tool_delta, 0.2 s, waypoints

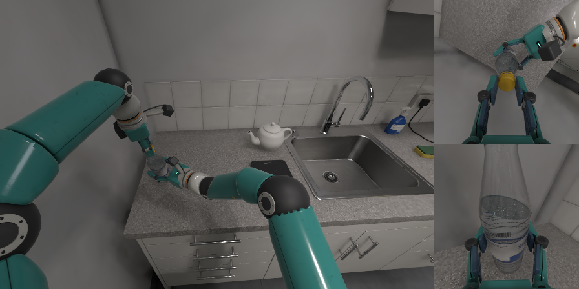R -224 506 495, -87 8 49, 45 -27 85, 58. L -215 373 448, -1 95 31, 44 28 -86, 30. Camera 1560, 0 63 78, 100 0 0

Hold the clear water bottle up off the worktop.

R501500500500501500491 L500500503500500538470
